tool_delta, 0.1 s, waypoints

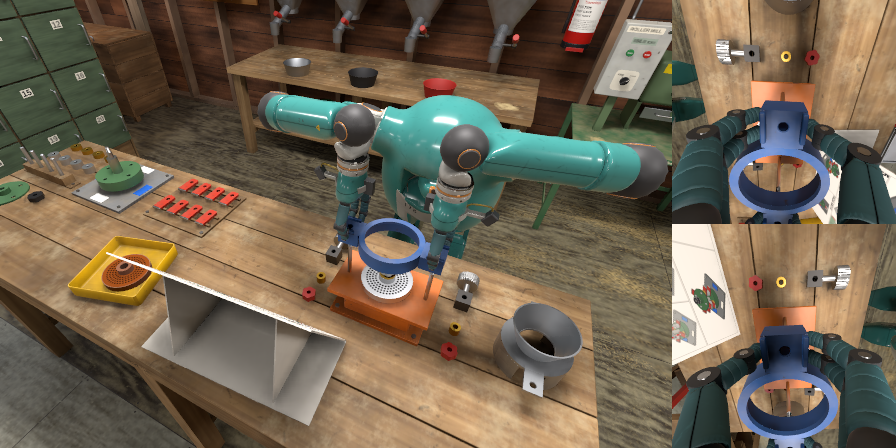R 29 505 575, -1 100 1, 44 -1 90, 42, tips 0 -29 145, 12 30 146, -12 30 146. L 198 505 491, 0 100 0, -44 0 -90, 42, tips 0 29 145, 12 -30 146, -12 -30 146. Base. Camera 726, 0 66 76, 100 1 0

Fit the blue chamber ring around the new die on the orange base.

R499500510500500500486t500529489i500475492m500475492 L500500510500500500486t500471489i500525492m500525492 B500500500
